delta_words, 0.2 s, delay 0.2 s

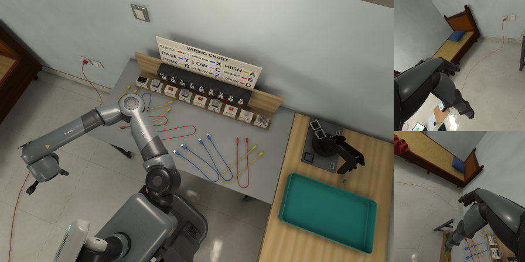R -588 916 183, 0 100 0, -76 0 65, 96, tips 17 -13 122, 29 106 123, 6 107 125, -18 107 121. L -781 898 -201, 0 100 0, 76 0 -65, 96, tips 17 13 122, 29 -106 123, 6 -107 125, -18 -107 121. Base. Camera 2108, 0 94 34, 100 0 0

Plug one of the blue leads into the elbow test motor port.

R right 2 up 1 tipaway 0 L right 2 up 1 tipaway 0 B517499403
